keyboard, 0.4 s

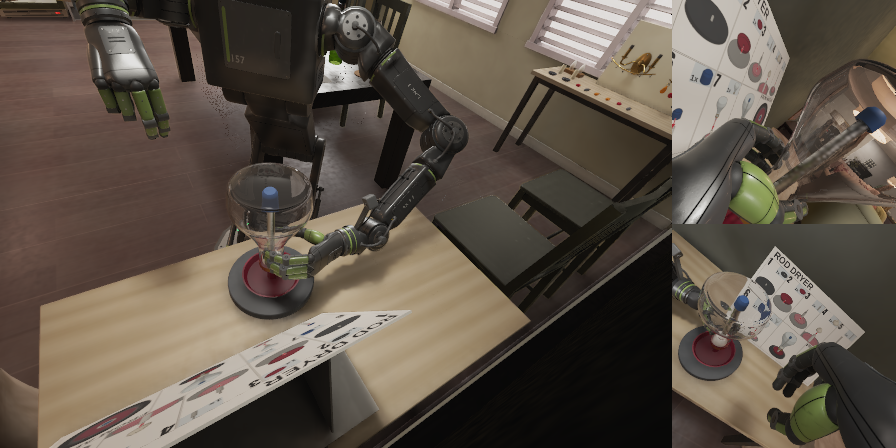R -260 291 470, -1 100 0, 55 1 -84, 19, tips 15 30 124, 24 64 125, 6 64 125, -10 40 66, -21 39 59. L -58 479 399, -99 -4 13, 13 8 99, 49, tips 16 -13 124, 20 -78 125, 4 -74 125, -13 -73 121, -27 -72 109. Base. Camera 1379, 10 71 70, 99 -13 0

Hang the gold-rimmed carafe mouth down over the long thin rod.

L> d1 f3 x15
